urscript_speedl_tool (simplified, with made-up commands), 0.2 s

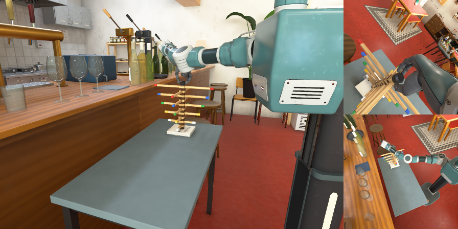R 69 161 1286, -1 100 0, 100 1 2, 31, tips 14 24 124, 24 70 125, 5 68 125, -10 41 57, -22 41 52. Base. Camera 1215, 0 28 96, 100 -1 0

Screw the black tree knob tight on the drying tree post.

speedl(in_tool([0.000, 0.002, -0.001, -0.02, 0.00, -0.25]), a=5)
rq_move(164)
set_thumb([0.001, -0.012, -0.005])
set_index([-0.001, 0.008, 0.000])
set_middle([0.000, 0.000, 0.000])
set_ring([0.000, 0.000, 0.000])
set_little([0.000, 0.000, 0.000])
set_base([0.000, 0.000, 0.00])
